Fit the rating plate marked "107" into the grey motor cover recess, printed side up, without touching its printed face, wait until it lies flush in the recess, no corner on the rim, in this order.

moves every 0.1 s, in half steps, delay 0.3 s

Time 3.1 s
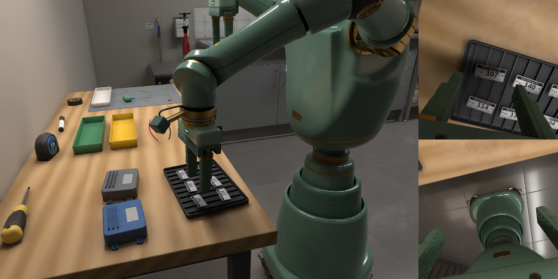C523 R508528486501600501474500597110e505479558 L491583390495600498458500591058e558494388

L494524500
L498516500
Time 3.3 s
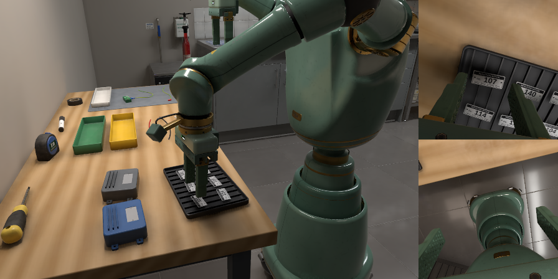C523 R508528486501600501474500597110e505479558 L489587390495600499458499591050e556497389

L500510500
L502508500
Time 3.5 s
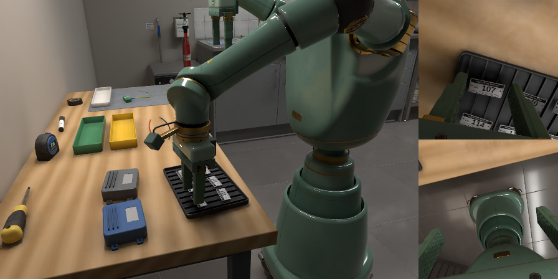C523 R508528486501600501474500597110e505479558 L488591390496600498458500591050e554500390

L500508500
hold
